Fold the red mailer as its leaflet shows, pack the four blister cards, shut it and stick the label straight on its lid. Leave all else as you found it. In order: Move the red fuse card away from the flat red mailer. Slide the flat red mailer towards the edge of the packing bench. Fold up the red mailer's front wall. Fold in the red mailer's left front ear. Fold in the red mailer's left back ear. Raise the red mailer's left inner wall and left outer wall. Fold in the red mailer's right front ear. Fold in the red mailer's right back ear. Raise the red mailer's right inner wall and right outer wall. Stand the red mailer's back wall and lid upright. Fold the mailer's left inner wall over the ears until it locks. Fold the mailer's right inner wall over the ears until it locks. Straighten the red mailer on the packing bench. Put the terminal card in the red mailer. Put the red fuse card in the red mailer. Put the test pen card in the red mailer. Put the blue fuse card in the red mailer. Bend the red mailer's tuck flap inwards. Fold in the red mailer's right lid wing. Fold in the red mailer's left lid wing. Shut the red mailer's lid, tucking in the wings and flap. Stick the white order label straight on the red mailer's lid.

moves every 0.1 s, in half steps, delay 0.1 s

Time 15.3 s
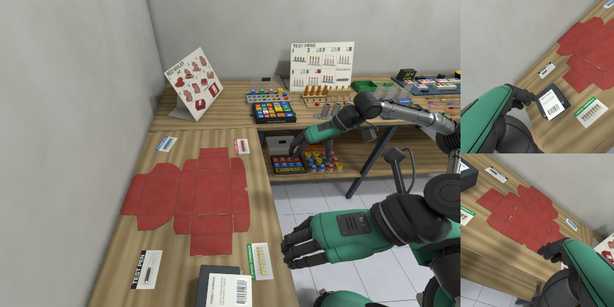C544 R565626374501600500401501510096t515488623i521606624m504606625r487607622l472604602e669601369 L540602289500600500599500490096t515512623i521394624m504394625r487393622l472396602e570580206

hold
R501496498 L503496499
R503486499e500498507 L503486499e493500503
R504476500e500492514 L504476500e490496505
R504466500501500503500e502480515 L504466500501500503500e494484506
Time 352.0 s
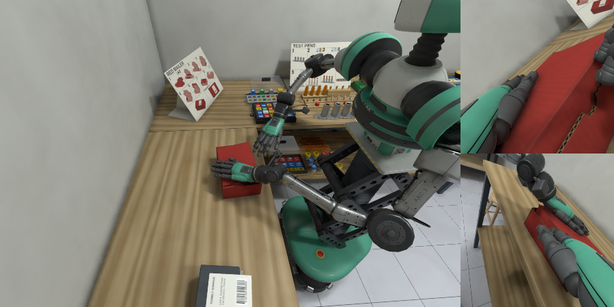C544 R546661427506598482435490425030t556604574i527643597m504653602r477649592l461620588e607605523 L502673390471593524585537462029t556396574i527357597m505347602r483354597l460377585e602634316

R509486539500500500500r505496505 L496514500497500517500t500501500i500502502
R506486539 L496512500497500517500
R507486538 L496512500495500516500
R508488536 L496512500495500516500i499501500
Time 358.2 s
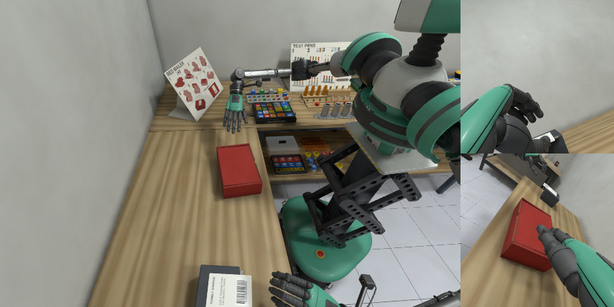C544 R506650454499599486490486401030t556604574i527643597m504653602r482645597l460620588e584609508 L526650286422542546546589498029t515475624i521431625m504431625r488430622l472429609e643622290

L490516486
Rl500502497 L497504498
hold
hold
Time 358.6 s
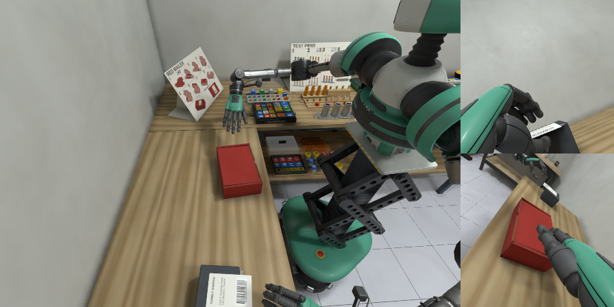C544 R506650454499599486490486401030t556604574i527643597m504653602r482645597l461621588e584609508 L524653284422542546546589498029t515476625i521431625m504431626r488430622l472429609e640623290

L483508501
L465514504
L455514508
L456510506
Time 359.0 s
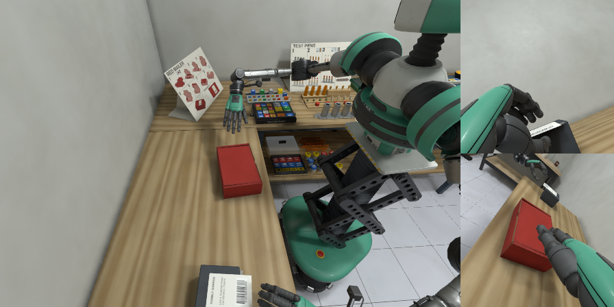C544 R506650454499599486490486401030t556604574i527643597m504653602r482645597l461620588e584609508 L519655284422542546546589498030t515476625i521431625m504431626r488430622l472429609e633625292

L463506503
L468502502500500500500
L477502502
L483502501
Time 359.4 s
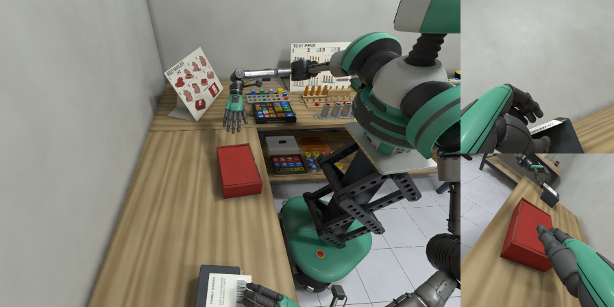C544 R506650454499599486490486401030t556604574i527643597m504653602r482645597l461620588e584609508 L511656285422542546546589498030t515476625i521431625m504431626r488430622l472429609e625626294

hold
hold
hold
hold
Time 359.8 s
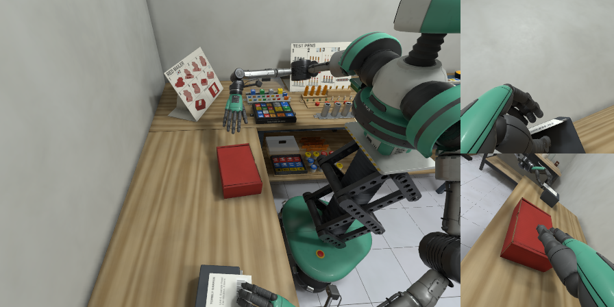C544 R506650454499599486490486401030t556604574i527643597m504653602r482645597l461620588e584609508 L509657285422542546546589498029t515476625i521431625m504431626r488430622l472429609e624627294

Lt500494500i500505500m500505500r500506500l500505500
hold
Li500505500m500506500r500506500l500505500
Lt500495500i500505500m500506500r500506500l500506500
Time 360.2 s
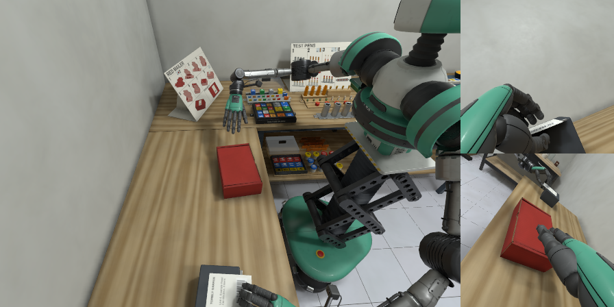C544 R506650454499599486490486401030t556604574i527643597m504653602r482645597l461621588e584609508 L509657285422542546546589498019t515470625i521436625m504436626r488436622l472434610e624627294

Lt500496500i500505500m500506500r500506500l500506500
Lt500495500i500506500m500506500r500506500l500506500
Lt500495500i500506500m500506500r500506500l500506500
Lt500495500i500506500m500506500r500506500l500506500
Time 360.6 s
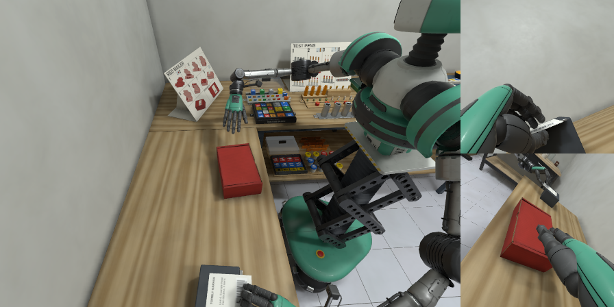C544 R506650454499599486490486401030t556604574i527643597m504653602r482645597l461621588e584609508 L509657285422542546546589498007t515465625i521442626m504443626r488443622l472441610e624627294

Lt500495500i500506500m500506500r500506499l501506500
Lt500498499m500501499r500502499l501505500
Lt500492497i500503498m500502498r500503498l501504500
Lt501486495i500505497m500504497r500504498
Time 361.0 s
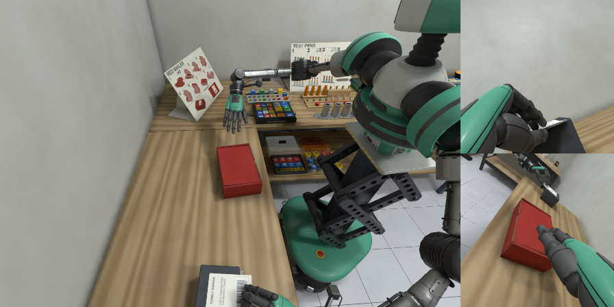C544 R506650454499599486490486401030t556604574i527643597m504653602r482645597l461621588e584609508 L509656285422542546546589498001t515463624i521448625m504445626r487444622l473448610e624626294

Lt502483493i500506496m501506497
Lt502485494r501504498
Lm501507497r501505498l500501499
Rl500499501 Lt501487495i499507497
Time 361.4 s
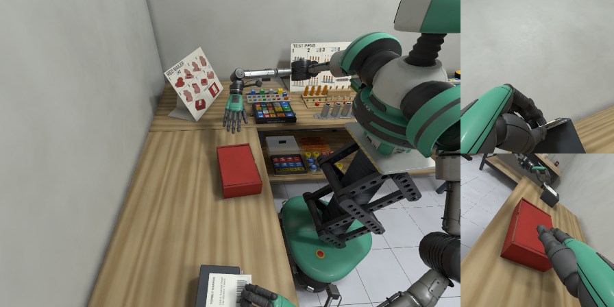C544 R506650454499599486490486401030t556604574i527643597m504653602r482645597l461621588e584609508 L509656285422542546546589497000t516459623i521448624m505446625r487445622l473449610e624626294

Li499507498r501504498
Rl499502497
Rl499504495
Le500508507
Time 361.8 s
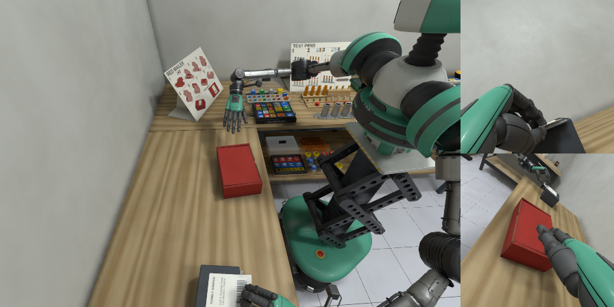C544 R506650454499599486490486401030t556604574i527643597m504653602r482645597l461620589e584609508 L509656285422542546546589497000t515460623i521449625m505446625r488445622l472449609e624627294

Le498520518
L500504500501500498500e498526527
Le495528530
Le493526531
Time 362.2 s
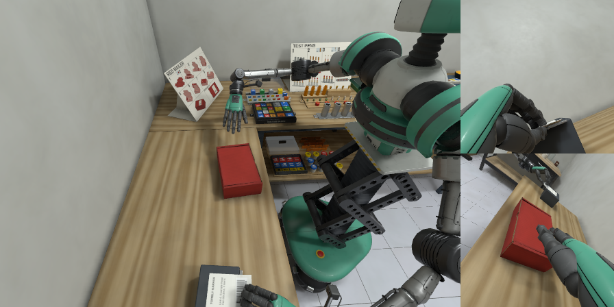C544 R506650454499599486490486401030t556604574i527643597m504653602r482645597l460621588e584609508 L509656285422542546546589497000t515460623i521449625m505446625r488445622l473449609e623631299

L501504503e491526534
Rl500499501 Le488524535
Rl500502497 L501498503e489520529
L503482502e505514515
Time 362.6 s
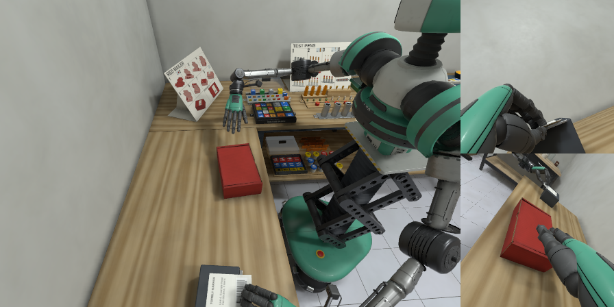C544 R506650454499599486490486401030t556604574i527643597m504653602r482645597l461620589e584609508 L509656285422542546546589497000t515460623i521449625m505446625r488445622l472449609e621636306

L509466501
L515458498t502488496r500501500
L518456497t501492497i499506497m500504498
L518458497t501493498i499505498
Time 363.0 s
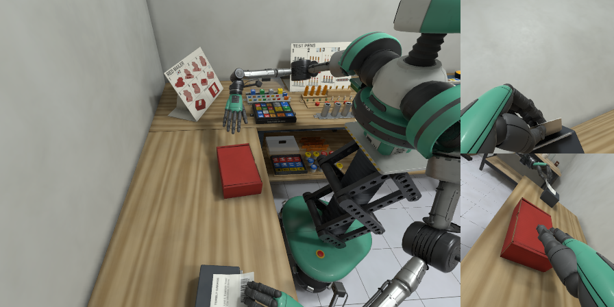C544 R506650454499599486490486401030t556604574i527643597m504653602r482645597l461621588e584609508 L512648285422542546547588497000t515459623i521448625m505448625r488447621l473449609e627637305

L518454504
L522438525i500505498m500503498
L523430550
L517442574501498498500e555508513
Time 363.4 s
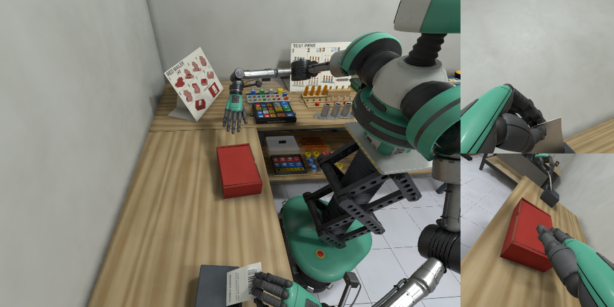C544 R506650454499599486490486401030t556604574i527643597m504653602r482645597l461621588e584609508 L516636290422543546547588497000t515459623i521448625m504448625r488447621l473449609e638636304

L509462591501494498500i500506497
L501482600501494498500
L497492604501494498500t502491497i499507497m500504498
L495496603501494498500t501493498i499506498
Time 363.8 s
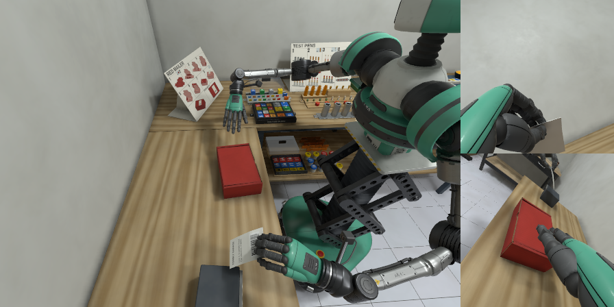C544 R506650454499599486490486401030t556604574i527643597m504653602r482645597l461621588e584609508 L517631312421544543549587500000t515459623i521448624m504447625r488447621l473449609e647638308

L496498601498494499500
L495498603498494499500
L497498604501494498500m500503499
L497496604501494498500t502491497i500507497
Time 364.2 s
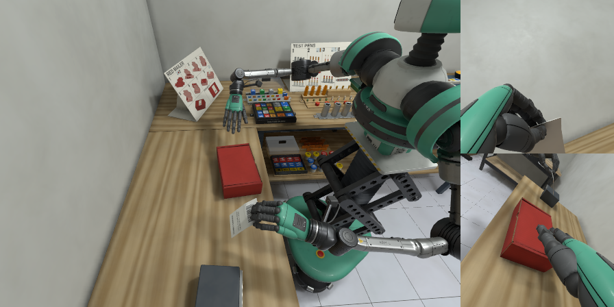C544 R506650454499599486490486401030t556604574i527643597m504653602r482645597l461621588e584609508 L516630334420545539550587503000t515459624i520448625m504448625r488447621l473449609e649639310

Rl500499501 L495496603499494497500t502489496i500508497m500504498
Rl499502497 L493496602499494497500t502488495i500509496e463484465
L496498601499494497500e450488474
R500498500 L496498601499494497500m501505498l500501500e446500492
